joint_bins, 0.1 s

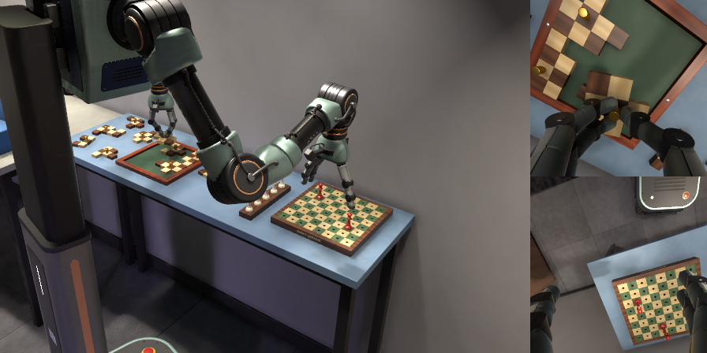R joints 6 31 107 33 -110 -81, 435 -370 235, 0 0 -100, 0 100 0, 126, tips 0 -75 146, 12 74 147, -12 74 147. L joints 4 29 81 30 -85 -50, 434 425 94, 1 -2 -100, -69 72 -3, 1, tips 0 9 145, 12 -9 147, -12 -9 147. Torso joints 906. Base. Camera -430 -1140 919, 57 66 -49, 77 -64 3

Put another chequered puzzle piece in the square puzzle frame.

128 128 128 128 128 128 255 128 128 128 128 128 128 128 128 128 125 130 131 130 127 96 0 128 128 128 128 128 128 128 128 128 128 128 128 128
